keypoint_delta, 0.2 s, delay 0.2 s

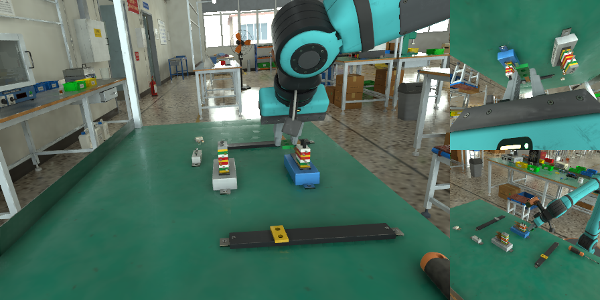R 111 182 566, 0 82 57, -100 0 0, 21. Base. Camera 314, -2 33 94, 100 6 0

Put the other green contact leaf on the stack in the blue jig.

R555503583490500503502499501
